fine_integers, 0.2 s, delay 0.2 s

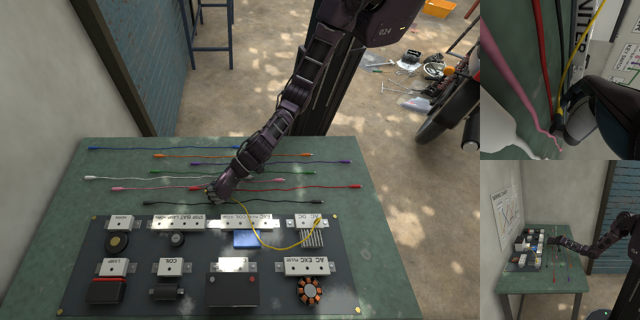R 333 -654 3, -36 -70 -62, 89 -46 0, 1, tips 14 28 91, 16 47 91, 5 37 59, -9 34 53, -17 33 48. Base. Camera 656 -662 636, -54 17 -83, 31 95 0
33285,-65390,314,21201,12799,-10273,140,1362,2781,9076,1562,4709,9136,545,3653,5852,-856,3384,5264,-1745,3312,4754,0,0,0

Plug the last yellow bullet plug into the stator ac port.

34128,-64802,5547,22294,12367,-9161,0,1651,4495,8060,1903,3102,8138,547,3655,5473,-851,3380,5009,-1736,3303,4493,1,-6,-1
